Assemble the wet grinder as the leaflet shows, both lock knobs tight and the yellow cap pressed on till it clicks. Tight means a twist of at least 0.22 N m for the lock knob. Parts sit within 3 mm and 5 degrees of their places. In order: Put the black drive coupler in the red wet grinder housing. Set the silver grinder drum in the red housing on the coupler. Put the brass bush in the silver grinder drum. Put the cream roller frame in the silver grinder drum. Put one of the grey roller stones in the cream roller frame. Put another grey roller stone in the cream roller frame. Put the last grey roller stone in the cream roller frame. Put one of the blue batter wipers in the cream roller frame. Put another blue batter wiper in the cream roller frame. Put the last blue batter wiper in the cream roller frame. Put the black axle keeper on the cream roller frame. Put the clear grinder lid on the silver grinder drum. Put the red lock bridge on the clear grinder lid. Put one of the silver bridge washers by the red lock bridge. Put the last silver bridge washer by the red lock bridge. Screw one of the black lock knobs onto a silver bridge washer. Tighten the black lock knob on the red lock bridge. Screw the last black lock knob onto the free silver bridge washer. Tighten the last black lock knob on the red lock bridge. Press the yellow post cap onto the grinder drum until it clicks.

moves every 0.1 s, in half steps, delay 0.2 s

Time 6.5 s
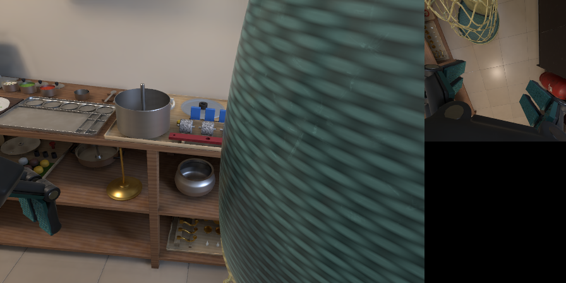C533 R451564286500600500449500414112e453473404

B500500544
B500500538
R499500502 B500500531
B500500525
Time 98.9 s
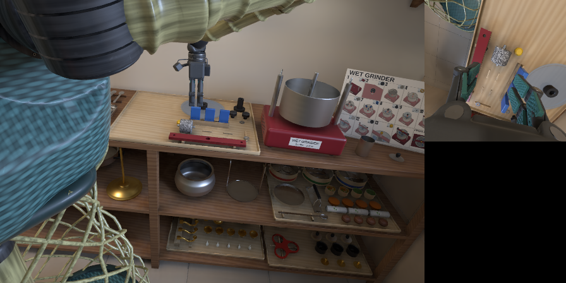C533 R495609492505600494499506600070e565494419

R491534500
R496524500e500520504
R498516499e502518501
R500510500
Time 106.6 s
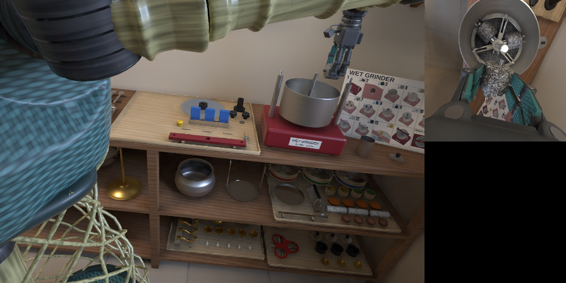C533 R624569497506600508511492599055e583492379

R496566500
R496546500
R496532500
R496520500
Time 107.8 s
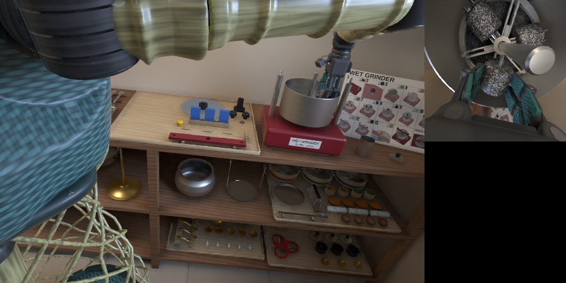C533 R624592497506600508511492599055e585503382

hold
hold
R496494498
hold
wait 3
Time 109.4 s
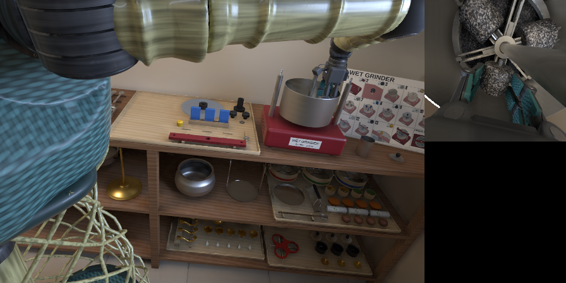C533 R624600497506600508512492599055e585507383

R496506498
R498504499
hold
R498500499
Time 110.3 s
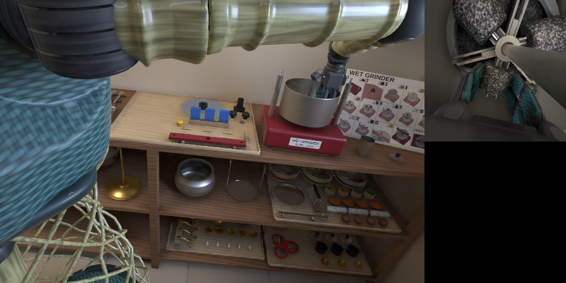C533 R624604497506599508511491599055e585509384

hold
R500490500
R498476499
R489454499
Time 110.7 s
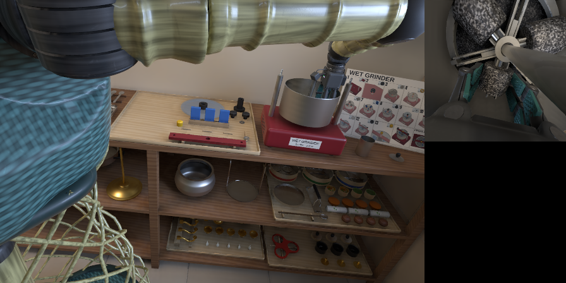C533 R624604497506600508511491599060e585509384

R477432502500498500500
R460420505500498500495
R438426508497498501500
R421434511
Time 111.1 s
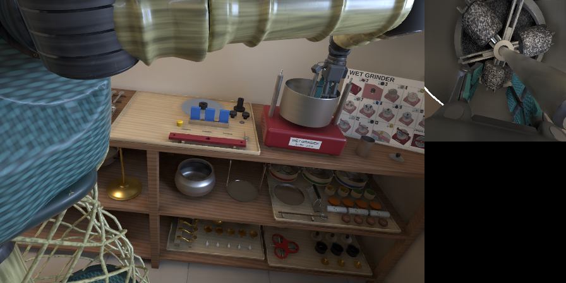C533 R622595497506599508511491599060e585504382

R413440513496498503500
R412446511496498503495
R411450510496498503500
R405456512
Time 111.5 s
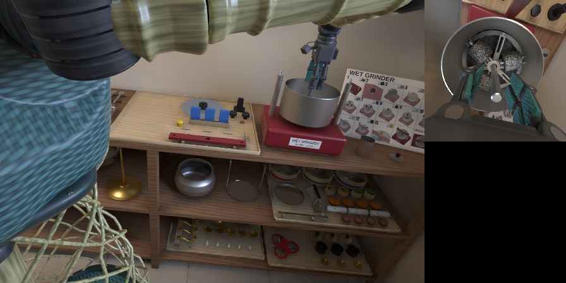C533 R606580499506600507510493599055e584494380

R399466515496498503500
R397484514496498503495
R397500514498498504500
R400516513498498504500
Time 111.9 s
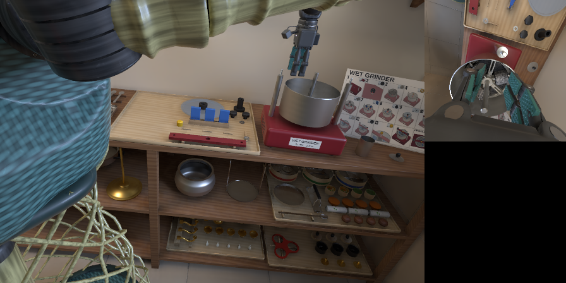C533 R586571501505600505508494599050e581487381

R403532513496496503500
R410546512496496503495
R415556510498498504500
R420562510498498504500
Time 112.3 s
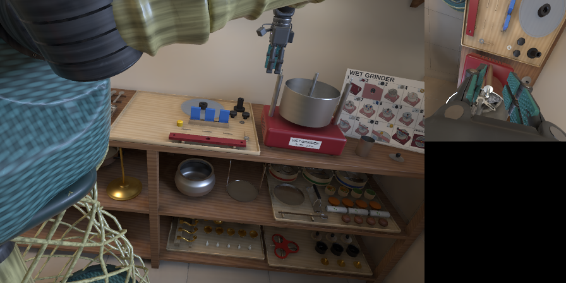C533 R564574505503600504506496600045e579485388

R422566509
R421568511496498503496
R421568511e486538547
R429570508499498502500e486538542
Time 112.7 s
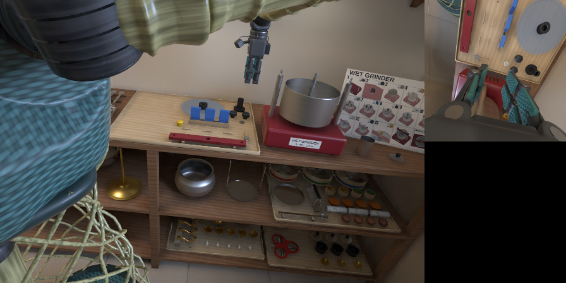C533 R547587507502600502505498600040e576489397

R441572507499498502500e484534541
R458568504499498502500e488536534
R472560502
R486546502
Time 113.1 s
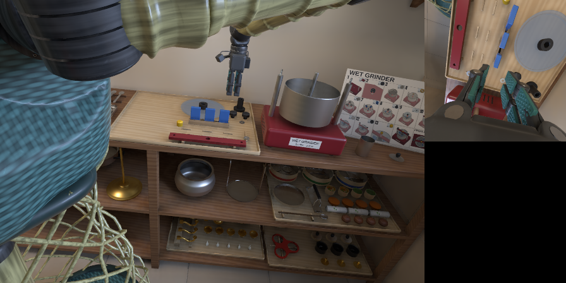C533 R532603509500600500504500600036e572497407

R493534501
R497524501
R498516499
R498510499
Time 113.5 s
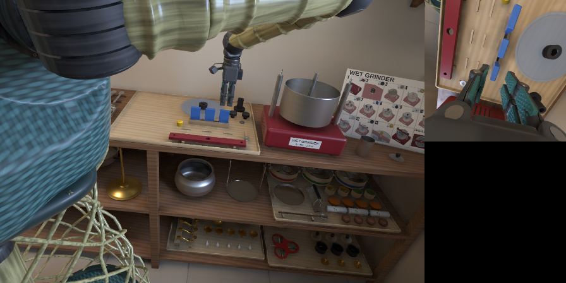C533 R528614510500600500503500600036e571503412

R500508500
hold
R500502500
hold
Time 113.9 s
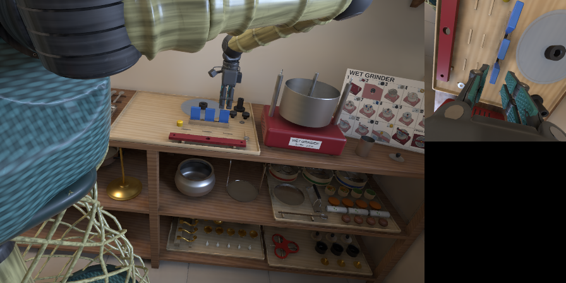C533 R528617510500600500503500600036e571504412

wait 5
R500500500
hold
hold
R500512500500502500500
R500524500500504500500
R500532500
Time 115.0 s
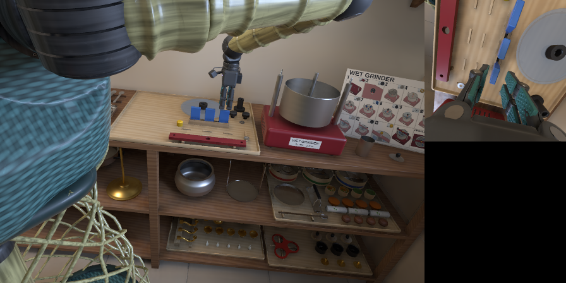C533 R528617510500600500503500600036e571505412

R502532501
R500528500
R498520499
R498512499
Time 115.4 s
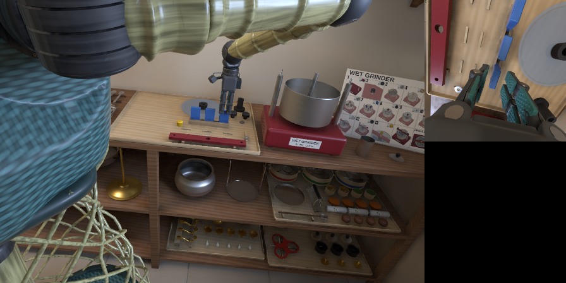C533 R528623510500600500505500600036e571508413

R498510499
hold
R499504502
R499502502500500500464
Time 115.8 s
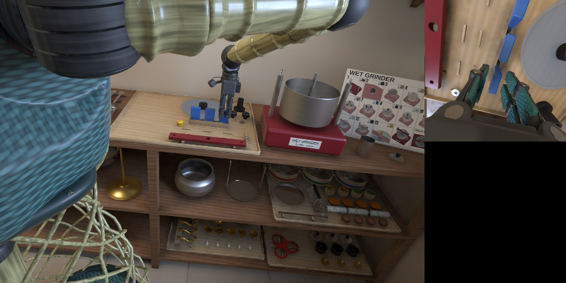C533 R528627510500600500505500600036e570510414

R500502500
hold
hold
hold
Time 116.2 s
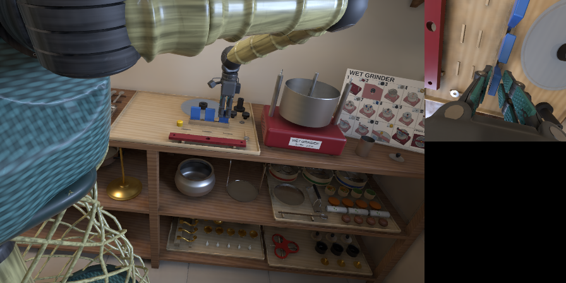C533 R528628510500600500505500600013e570511414

hold
R498484499
R500466500
R502440501
R504418500500498500500
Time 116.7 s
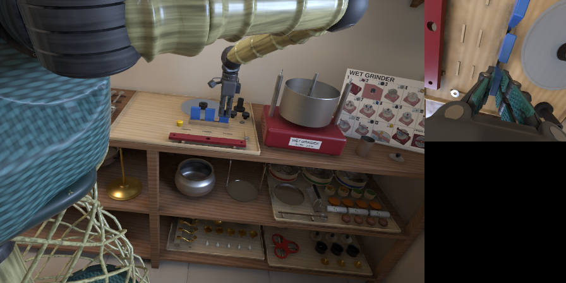C533 R528627510500600500505500600013e570510414

R513404500500494500500
R521402502498490499500
R532402502498488499500
R540406504500484500500
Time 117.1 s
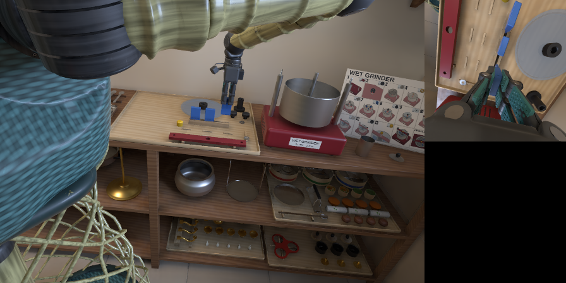C533 R530610510500600501503499600013e572500410

R552410503500480500500
R558414504498478499500
R562416506498476499500
R562418506500474500500
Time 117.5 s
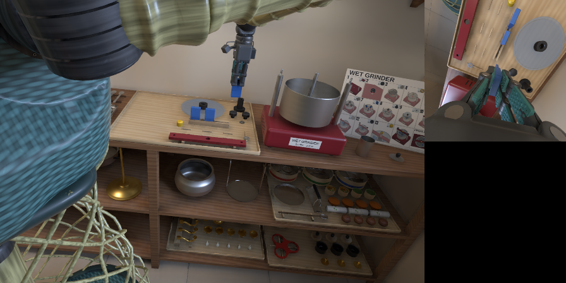C533 R538590510500600501491499600013e574491403

R566420506500474500500
R572426504500474500500
R578436505498472499500
R587446505498472499500
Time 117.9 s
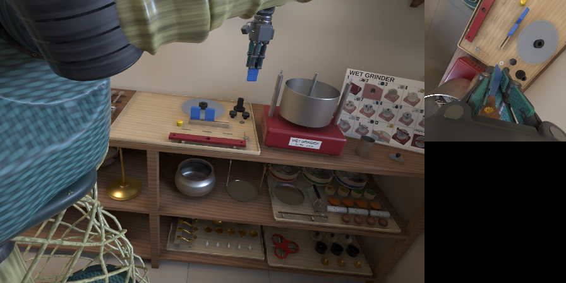C533 R552571511500600500472500596013e575485396

R594460504500470500500
R598474504501470498500
R601490503501472498500
R601504503501472498500
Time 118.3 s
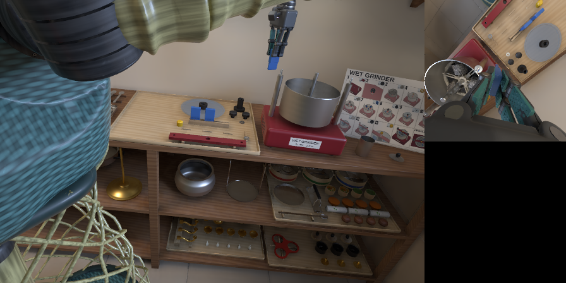C533 R571559511499600500452500588013e577484393

R598518504501472498500
R597526503501474498500
R598532501501476498500
R593538501499476497500
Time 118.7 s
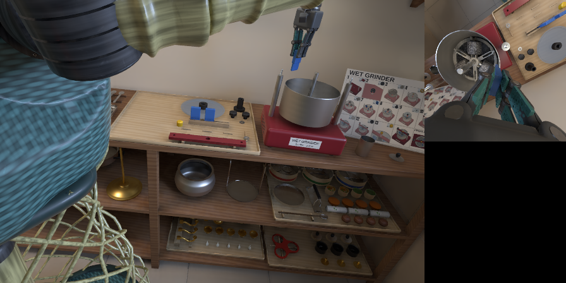C533 R593559512499600500434499575013e578489393

R577552502499480497500
R556564503501486498500
R530566502501492498500
R513558502501496498500
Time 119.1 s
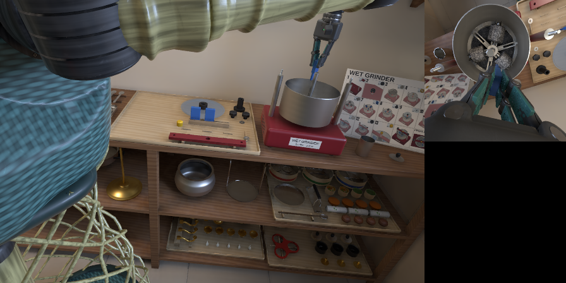C533 R613568511499600499422499563013e578498398

R502544501
R497530501
R497520501
R497514501
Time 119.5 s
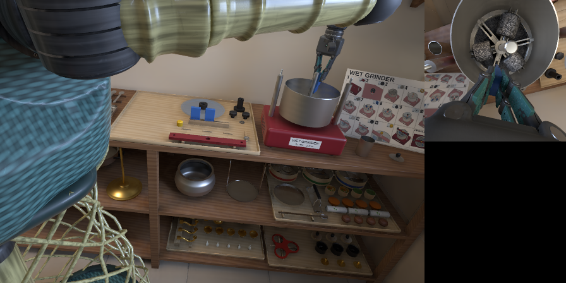C533 R618580512499600500419500559013e578505400

R497510501
R498506499
R498502499
hold
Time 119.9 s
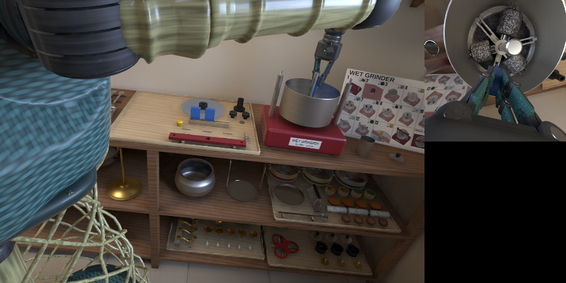C533 R618584512499600500420500559013e578507400

hold
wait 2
R497508496501500498500
R494516495504500497500
R494518495
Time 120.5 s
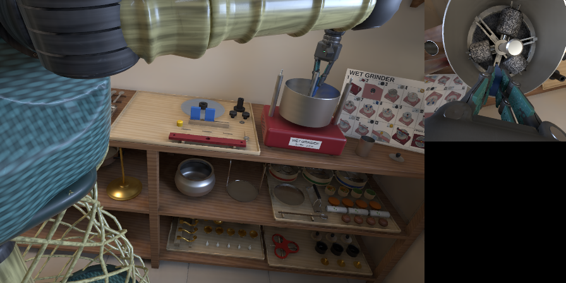C533 R618584512499600500420500559013e578507400

R499518497501500498500
R500522500
R497524501
R498520499
